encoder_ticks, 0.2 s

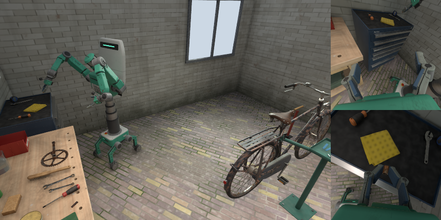R joints 157 38 26 113 97 45 62, 564 -347 227, 60 -6 -80, -10 -100 0, 15. L joints 153 -9 -37 135 -94 92 -128, 397 258 211, 41 -83 -38, -72 -55 42, 116. Torso joints 276. Base. Camera 1209 1840 1033, -69 -54 -49, -62 79 0
3840,2486,2341,3329,3155,2558,2757,15,3789,1950,1627,3585,974,3098,594,116,276,0,0,2048

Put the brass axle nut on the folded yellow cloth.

3806,2468,2350,3297,3145,2540,2761,8,3788,1950,1628,3583,975,3098,595,116,276,0,0,2048
